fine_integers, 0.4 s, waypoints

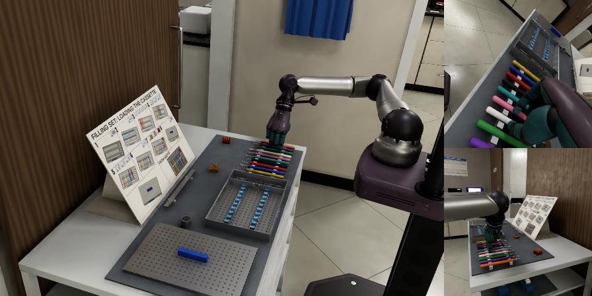R 446 -26 912, 0 0 -100, -13 99 0, 4, tips 15 33 124, 16 60 126, 6 43 74, -10 40 66, -22 39 60. Base. Camera 58 1297 1646, 38 -79 -48, -89 -45 5
44592,-2566,91245,2072,-31342,13,400,1481,3286,12408,1577,6050,12583,609,4324,7427,-965,3992,6627,-2155,3867,5956,0,0,0

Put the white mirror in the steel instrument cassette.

46360,-2382,89434,2069,-31342,7,371,1476,3275,12410,1572,6043,12583,607,4325,7474,-967,3998,6642,-2136,3862,5952,-1,11,1
